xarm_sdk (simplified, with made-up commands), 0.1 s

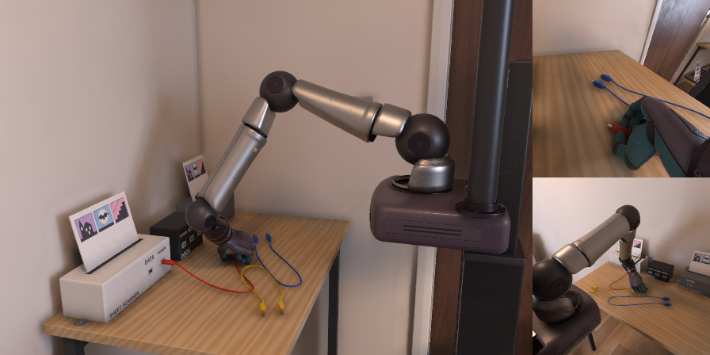R 533 -37 -5, 30 -36 -88, -76 -66 0, 1, tips 18 34 105, 19 56 107, 7 44 72, -10 41 65, -21 39 58. Base. Camera 8 1177 551, 33 -91 -24, -94 -33 -1
arm.set_servo_cartesian([533.4, -36.5, -4.6, 179.7, -28.1, -48.9])
arm.set_gripper_position(5)
arm.move_thumb(18.3, 34.4, 105.3)
arm.move_index(18.7, 56.3, 106.6)
arm.move_middle(6.5, 43.6, 72.5)
arm.move_ring(-9.9, 40.5, 64.6)
arm.move_little(-21.5, 38.8, 58.3)
base.move(0.0, 0.0, 0.0)

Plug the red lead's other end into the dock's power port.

arm.set_servo_cartesian([532.8, -36.7, -5.6, 179.6, -28.0, -48.9])
arm.set_gripper_position(0)
arm.move_thumb(20.2, 50.0, 95.8)
arm.move_index(21.8, 42.6, 97.5)
arm.move_middle(6.5, 43.6, 69.5)
arm.move_ring(-9.9, 40.5, 61.6)
arm.move_little(-20.5, 39.9, 55.3)
base.move(-0.1, 0.0, 0.0)
